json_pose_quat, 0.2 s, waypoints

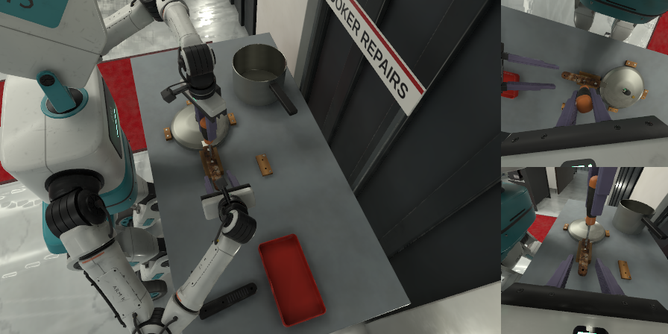R 371 -143 127, 0 82 -57, 100 0 0, 54. L 374 -35 213, -1 0 -100, -40 92 0, 29. Base. Camera 301 -604 971, 17 48 -86, 95 -30 2
{"right": {"position": [0.371, -0.143, 0.127], "rotation": [0.327, -0.626, -0.629, -0.326], "gripper": 0.054}, "left": {"position": [0.374, -0.035, 0.213], "rotation": [0.003, 0.202, -0.979, 0.000], "gripper": 0.029}, "base": [0.000, 0.000, 0.000]}

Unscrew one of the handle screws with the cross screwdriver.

{"left": {"position": [0.373, -0.036, 0.212], "rotation": [0.002, -0.055, -0.998, -0.001], "gripper": 0.019}}
